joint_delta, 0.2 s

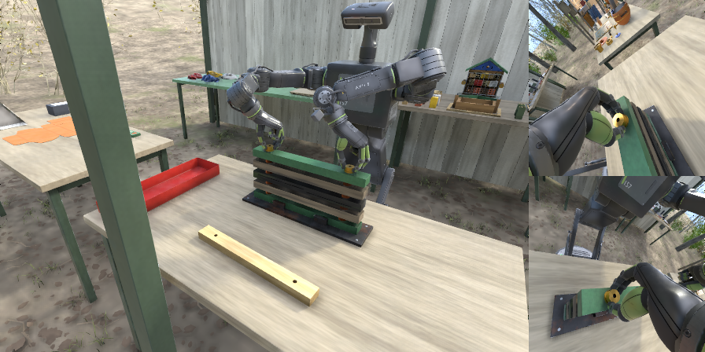R joints 95 22 -95 52 131 -106 -111, 511 -144 1015, -2 2 -100, -83 56 2, 19, tips 15 29 124, 23 64 125, 7 63 126, -10 43 56, -22 42 51. L joints 112 13 -119 80 100 -105 153, 510 154 1013, -1 1 -100, 10 -100 -1, 20, tips 13 -29 123, 24 -64 125, 6 -64 125, -10 -43 56, -22 -42 51. Torso joints 426. Base. Camera 1331 424 1399, -72 -52 -45, -59 81 0

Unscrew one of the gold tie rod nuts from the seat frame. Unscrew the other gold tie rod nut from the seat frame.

R499497498497495493492501t499499500i500503500m500503500r500500500l501499500 L498500503491505498504501t500502500i500499500m500499500r500500500l500500500 B500500500
